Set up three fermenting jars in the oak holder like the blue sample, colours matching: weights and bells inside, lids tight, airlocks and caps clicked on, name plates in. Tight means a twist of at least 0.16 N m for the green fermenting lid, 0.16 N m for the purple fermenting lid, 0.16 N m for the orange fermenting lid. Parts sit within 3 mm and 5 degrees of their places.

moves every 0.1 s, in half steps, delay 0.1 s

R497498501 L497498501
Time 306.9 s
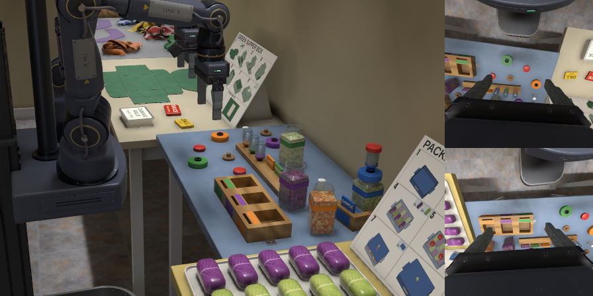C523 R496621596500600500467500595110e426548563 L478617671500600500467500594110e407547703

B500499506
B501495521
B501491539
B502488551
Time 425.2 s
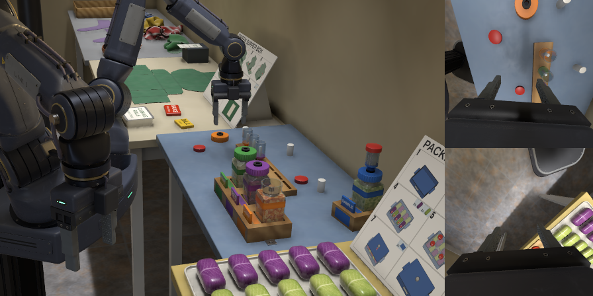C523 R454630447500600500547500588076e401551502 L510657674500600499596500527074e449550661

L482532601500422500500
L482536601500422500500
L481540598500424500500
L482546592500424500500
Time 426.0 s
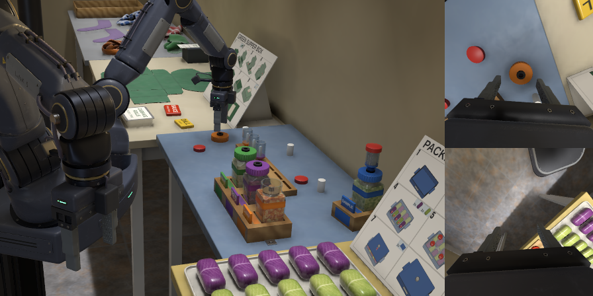C523 R454629447500600500547500588076e401551502 L504675711500600500523500597074e467561667

hold
hold
hold
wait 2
L499498497
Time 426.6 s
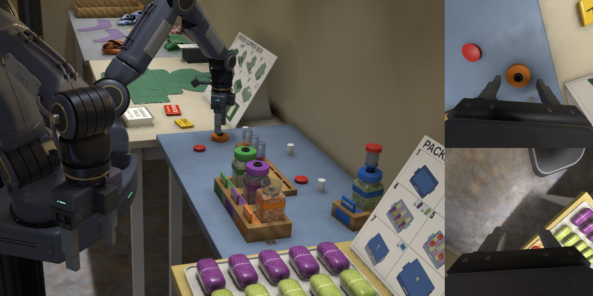C523 R454630447500600500547500588076e401551502 L504677712500600500519500598074e469563668

hold
L499498497
hold
hold
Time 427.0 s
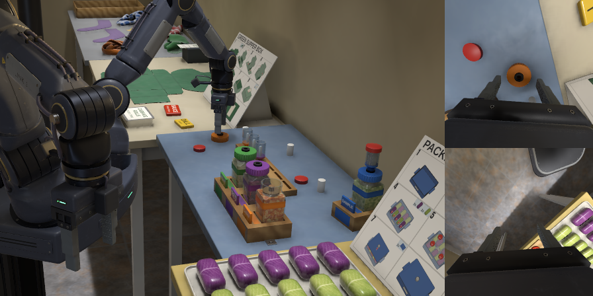C523 R454630447500600500547500588076e401551502 L504676711500600500519500598074e469562668

L497510501
L497520501
L498528499
L498528499
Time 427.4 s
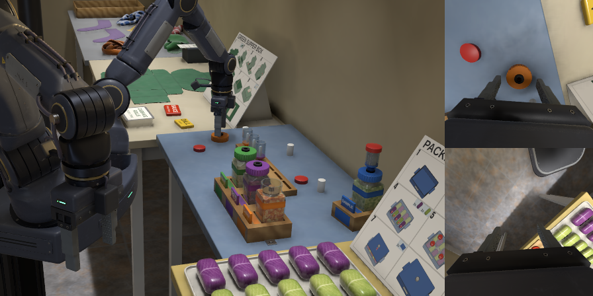C523 R454630447500600500547500588076e401551502 L504679711500600500519500598074e470563669

L498528499
L499520502
L497510501
L498502499
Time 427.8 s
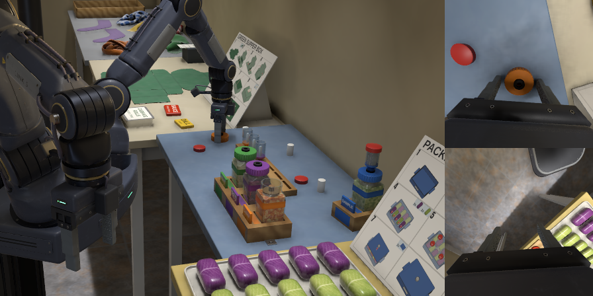C523 R454630447500600500547500588076e401551502 L504685711500600500519500598074e473566670

hold
L500498500500500500473
hold
L497500501
hold
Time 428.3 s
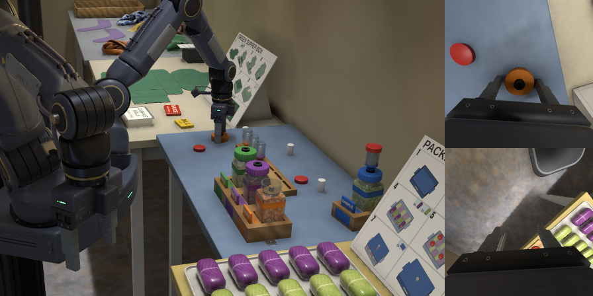C523 R454630447500600500547500588076e401551502 L504685711500600500519500598064e474567670

hold
hold
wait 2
L499478493500490500500
L503456481500478500500
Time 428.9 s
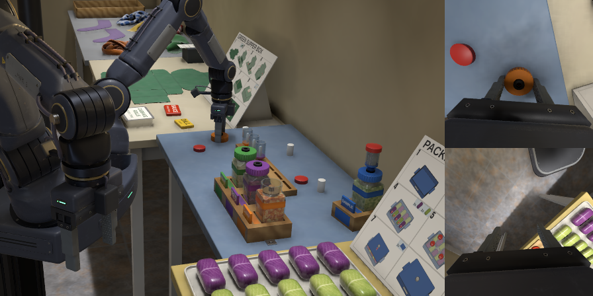C523 R454630447500600500547500588076e401551502 L504685711500600500518500598058e474567670

L509442453500462500500
L514440426500446500500
L516444412500440500500
L519448406500440500500
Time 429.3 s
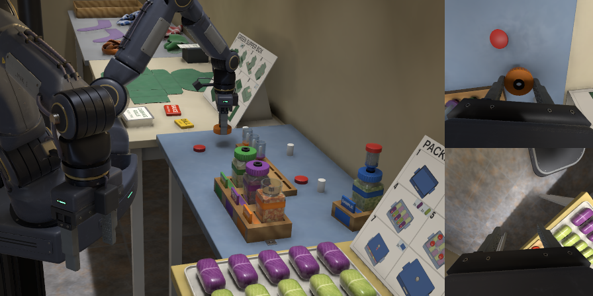C523 R454630447500600500547500588076e401551502 L507672699500600500486500599058e468559662

L518454404500438500500
L517458401498438499500e474476442
L519460397498436499500e477480441
L522462397497438501500
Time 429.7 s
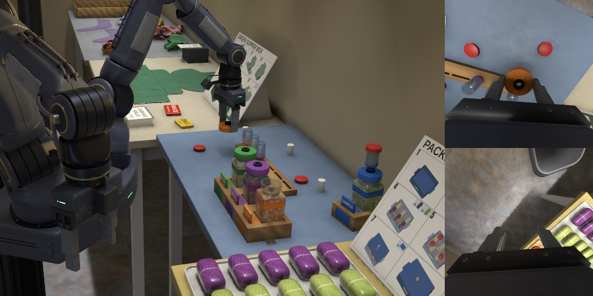C523 R454630447500600500547500588076e401551502 L511663678501600500443500582058e461552649

L522464397500438500500
L521466398500438500500
L519468397498438499500
L519468397498438499500
